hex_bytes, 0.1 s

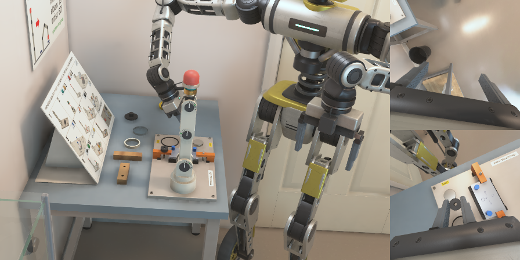R 42 846 1440, 54 83 -10, -19 0 -98, 23. L 336 583 905, 0 100 0, 84 0 -55, 110. Base. Camera 936, 4 51 86, 100 -8 0

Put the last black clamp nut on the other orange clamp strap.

8AC8E886A7DA7FE830E4A800800800800800800000800800800
